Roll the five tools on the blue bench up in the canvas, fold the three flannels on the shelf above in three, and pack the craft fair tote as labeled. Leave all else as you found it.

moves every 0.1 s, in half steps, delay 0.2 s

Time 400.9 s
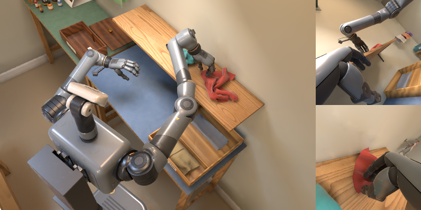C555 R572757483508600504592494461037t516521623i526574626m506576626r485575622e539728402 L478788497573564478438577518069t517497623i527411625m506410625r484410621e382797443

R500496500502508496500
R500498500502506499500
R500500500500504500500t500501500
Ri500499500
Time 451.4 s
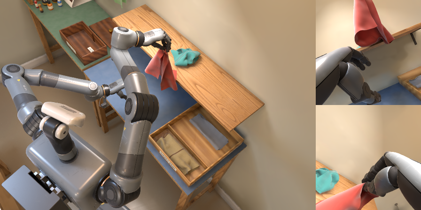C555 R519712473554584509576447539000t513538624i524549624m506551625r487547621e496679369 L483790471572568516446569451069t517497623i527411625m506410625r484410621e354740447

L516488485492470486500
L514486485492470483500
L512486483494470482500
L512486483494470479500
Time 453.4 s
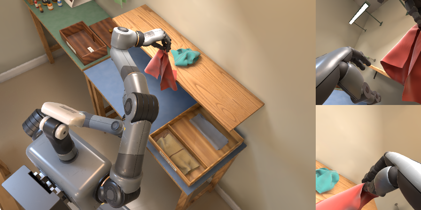C555 R519712473554584509576447539000t513538624i524549624m506551625r487547621e496679369 L493771455557516581565552444069t517497623i527411625m506410625r484410621e400798432

L507472480509478473500e555518446
L507470480511478474500e554512449
L505472481511480474500e548508451
L504476482510484477500e541506454
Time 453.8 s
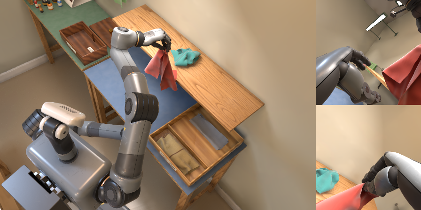C555 R519712473554584509576447539000t513538624i524549624m506551625r487547621e496679369 L494765451544501590582540459069t517497623i527411625m506410625r484410621e411803420

L504480485508488484500e533504460
L503484490506490488500e524500469
L501490494504494492500e514500482
hold
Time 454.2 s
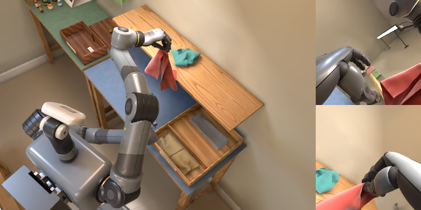C555 R519712473554584509576447539000t513538624i524549624m506551625r487547621e496679369 L495759447531488594592527473069t517497623i527411625m506410625r484410621e422804408

L500500500
hold
hold
R500500497504504502500
R499500496507510502500
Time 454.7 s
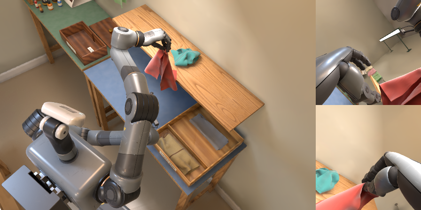C555 R519712473554584509576447539000t513538624i524549624m506551625r487547621e496679369 L495758447529486595594525476069t517497623i527411625m506410625r484410621e423804407

R498500494509516506500
R498500491512518506500
R498500491515520506500
R498500491515522506500
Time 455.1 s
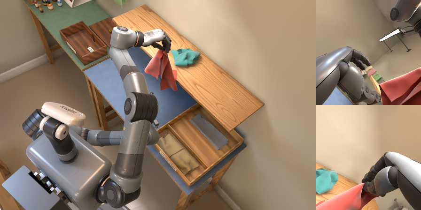C555 R519712472552585509579447531000t513538624i524549624m506551625r487547621e496680370 L495758447529486595594525476069t517497623i527411625m506410625r484410621e423804407

R500502490513522508500
R498500491513522508500
R498500491515522506500
R498500491515524506500
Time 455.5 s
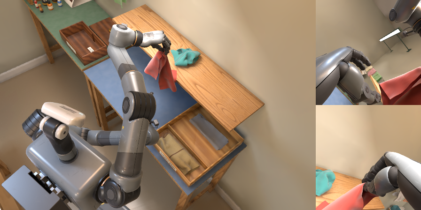C555 R518712470550586510585449513000t514538624i524549624m506551625r487547621e494681372 L495758447529486595594525475069t517497623i527411625m506410625r484410621e423804407

R500500490515524506500
R500502490515522506500e486506508
R499502488516522508500e489504508
R499498488514522509500e498510511
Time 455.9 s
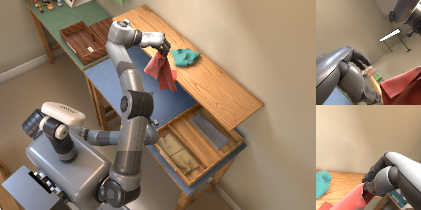C555 R518712468547587512588454490000t514538624i524549624m506551625r487547621e492684375 L495758447529486595594525475069t517497623i527411625m506410625r484410621e423805407

R498500491513522508500e502514513
R500502493512520506500e505516514
R500502493512518506500
R500500493511516504500e506514508
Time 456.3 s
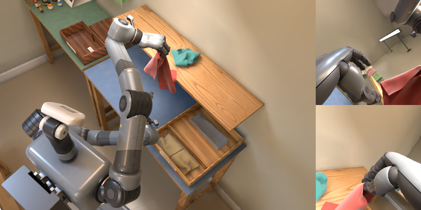C555 R517713466544588514587461471000t514538624i524549624m506551625r487547621e492686377 L495758447529486595594525475069t517497623i527411625m506410625r484410621e422804407

R498498494507512502500
R500500497
R502500499501502502500
hold
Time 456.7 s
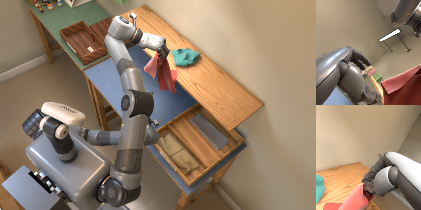C555 R517713465543589516585465460000t514538624i524549624m506551625r487547621e492688378 L495758447529486595594526475069t517497623i527411625m506410625r484410621e423805407

hold
hold
hold
hold
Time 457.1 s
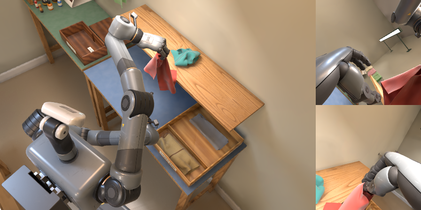C555 R517713465543589516585466459000t514538624i524549624m506551625r487547621e493688378 L495758447529486595594525475069t517497623i527411625m506410625r484410621e423804407

hold
hold
L500504513503498498500
L501508524506498495500
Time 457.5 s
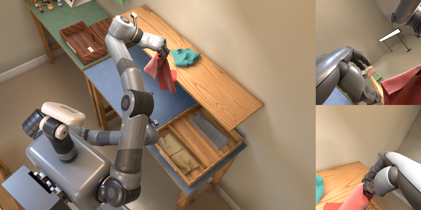C555 R517713465543589516585466459000t514538624i524549624m506551625r487547621e493688378 L495758447529486595594525475069t517497623i527411625m506410625r484410621e423804407

L502512529508496494500
L502512529508496494500
L500510530508496494500
L502510529507496492500
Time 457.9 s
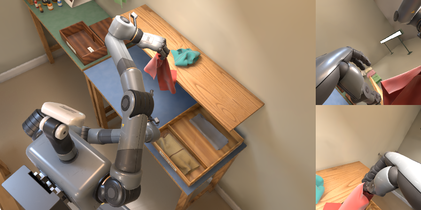C555 R517713465543589516585466459000t514538624i524549624m506551625r487547621e493688378 L495760453525480595595523479069t517497623i527411625m506410625r484410621e423804410

L506506531
L511500534502500499500
L513498538
L513498538
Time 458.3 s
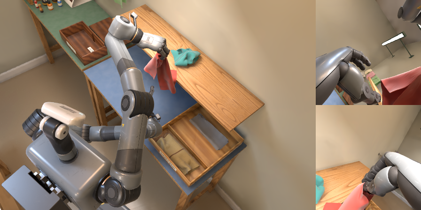C555 R517713465543589516585466459000t514538624i524549624m506551625r487547621e492688378 L496761460523476594596520482069t517497623i527411625m506410625r484410621e424802412

L512500536e509488518
L511498534
L506488521
L502480506
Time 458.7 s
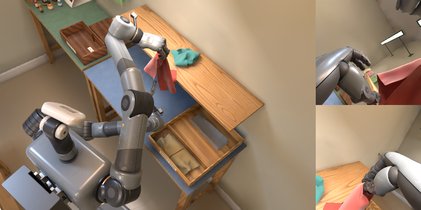C555 R518713465543589516585466459000t514538624i524549624m506551625r487547621e493688378 L499761468523476594596520482069t517497623i527411625m506410625r484410621e426800415

L502472499
L500472497
L500474500
L500474500
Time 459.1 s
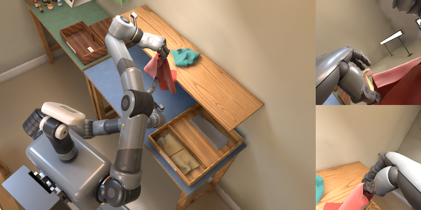C555 R517713465543589516585466459000t514538624i524549624m506551625r487547621e493688378 L499756469523476594596520481069t517497623i527411625m506410625r484410621e427799416

L500474500
L500476500
L500484500
hold
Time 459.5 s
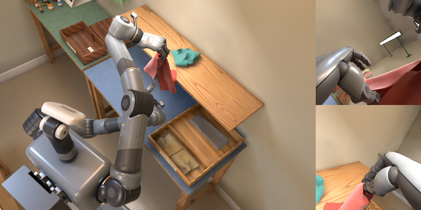C555 R518713465543589516585466459000t514538624i524549624m506551625r487547621e493688378 L499751469523476594596520481069t517497623i527411625m506410625r484410621e428798416

hold
hold
hold
hold
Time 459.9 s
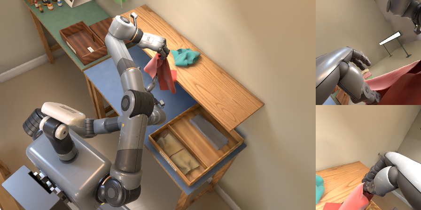C555 R517713465543589516585466459000t514538624i524549624m506551625r487547621e493688378 L499750469523476594596520481069t517497623i527411625m506410625r484410621e429798417

L500500497t500497500i500502500m500502500r500502500
L504500495t500494500i499506500m500505500r500505500
L504502495
L504502495t500495500i499505500m500505500r500505500
L504502495t500495500i500505500m500505500r500505500
L505500496i500505500m500505500r500505500e504494505
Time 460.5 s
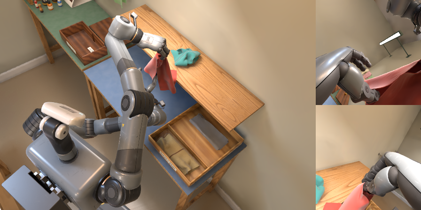C555 R518713465543589516585466459000t514538624i524549624m506551625r487547621e492688378 L500750468523476594596520481059t517491623i527416625m506415625r484415621e429798416

L505500496t500496500i500505500m500505500r500505500
L504502495t500496500i500505500m500505500r500505500
L504502495t500496500i500505500m500505500r500505500
L504500495t500496500i500505500m500505500r500505500
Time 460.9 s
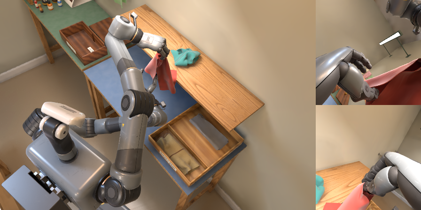C555 R517713465543589516585466459000t514538624i524549624m506551625r487547621e493688378 L501751467523476594596520481047t517486623i526422625m506421625r485421621e430797416

L504500495t500496500i500505500m500505500r500505500
L504502495t500496500i500505500m500505500r500505500
L504502495t500496500i500505500m500505500r500505500
L505500496t500496500i500505500m500505500r500505500
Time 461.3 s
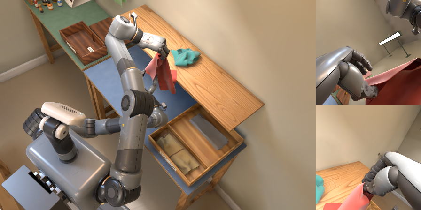C555 R518713465543589516585466459000t514538624i524549624m506551625r487547621e493688378 L502751466523476594596520481037t517482623i526429625m506428625r485427621e431797416

L505500496t500496500i500505500m500505500r500505500
L504502495t500496500i500505500m500505500r500505500
L504502495t500496500i500505500m500505500r500505500
L504502495t500496500i500505500m500505500r500505500
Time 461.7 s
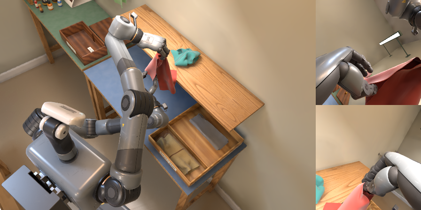C555 R518713465543589516585466459000t514538624i524549624m506551625r487547621e493688378 L503751465523476594596520481026t517477623i525435625m506434625r486434621e432797415

L504500495t500496500i500505500m500506500r500505500e503496508
L504500495t500495500i500505500m500506500r500505500e501494514
Lt500495500i500505500m500506500r500505500
Lt500495500i499505500m500506500r500505500
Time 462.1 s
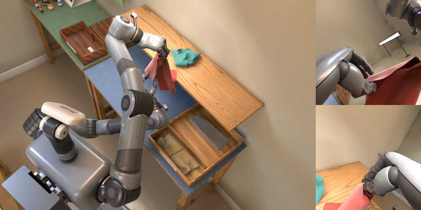C555 R518713465543589516585466459000t514538624i524549624m506551625r487547621e493688378 L503751464523476594596520481016t517473624i525440625m506440625r486439621e432796416

Lt500495500i499505500m500506500r500505500
Lt500495500i499506500m500506500r500505500
Lt500495500i499506499m500506499r500505500
Lt500495500i499506499m500505500r500505500
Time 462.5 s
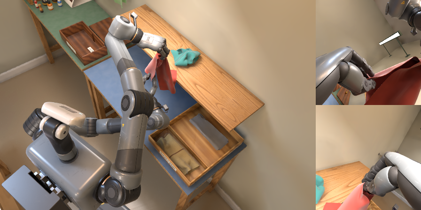C555 R517713465543589516585466459000t514538624i524549624m506551625r487547621e492688378 L503751464523476594596520481004t517467624i524446625m506447625r487445621e432796417

Lt500495500r500505500
Lt500494500m500502500
L500500500t500492499
Lt501490497i500506498m500504498
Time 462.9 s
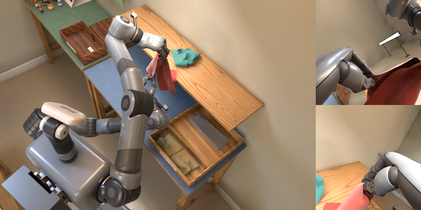C555 R517713465543589516585466459000t514538624i524549624m506551625r487547621e492688378 L503751464523476594596520481000t517464625i524449625m506451626r487451621e432796417

Lt503478491i499514494m500508495
Lt504467484i498520490m500511493
Lt505465483i498521490m500511493
hold
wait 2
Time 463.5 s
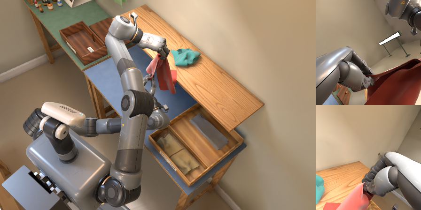C555 R517713465543589516585466459000t514538624i524549624m506551625r487547621e492688378 L503752464523476594596520481000t515462624i524450625m506451625r487452621e432796417

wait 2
R500500497502498499500 L500500500504502502500
R502502496500496497500e502484489 L500502500507504502500
R506502495499494498500e501480484 L497502500511506504500
R508504494499492498500e505480481 L497502500515508506500
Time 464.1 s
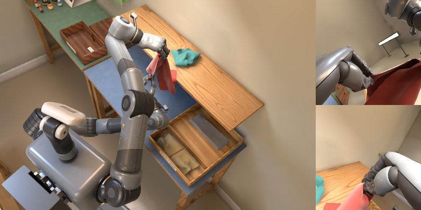C555 R518713464544588517585465461000t514538624i524549624m506551625r487547621e493686377 L504752464525474593596522481000t515462624i524451625m506451625r487452621e431796417

R511506492499490496500e513478475 L498504501519512508500
R512508489499488496500 L500504503520514510500
R513508488499488496500 L500504500520514510500
R513508488499486496500 L498504501520514510500
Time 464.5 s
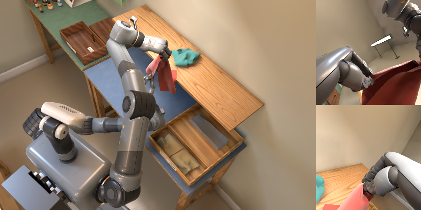C555 R520714463544588519587463467000t514538624i524549624m506551625r487547621e495682372 L504752464534464587592530476000t515462624i524451625m506451625r487452621e424797421

R513508490499486496500 L498502501520514513500
R512508489499486496500 L498502501520514513500
R512510489499488496500 L498504501518514514500
R512510489499488496500 L497502502516514515500
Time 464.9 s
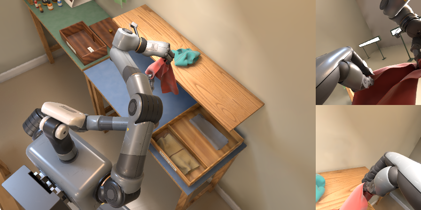C555 R523716461545586523588460475000t514538624i524549624m506551625r487547621e499679368 L504752464545456578587540473000t515461624i524451625m506451625r487452621e418798425

R512510489499486496500 L497502502518514517500
R512510489499486496500 L498502501518514517500e457488533
R513512488499486496500 L497500500516514518500
R512512489499486496500 L497500502516514518500
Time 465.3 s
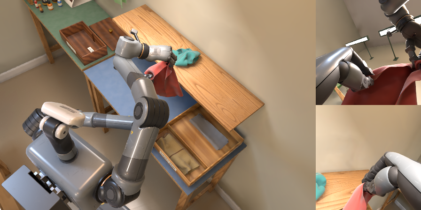C555 R525718459545585527589457485000t514538624i524549624m506551625r487547621e504676363 L504752464558453567579554470000t515461624i524451625m506451625r487452621e409797430

R510512487499486496500 L497500502515514519500
R510512487499488496500 L496500501513514520500
R510510487499488496500 L496500501511512522500
R509512488499486496500 L496500501511512522500
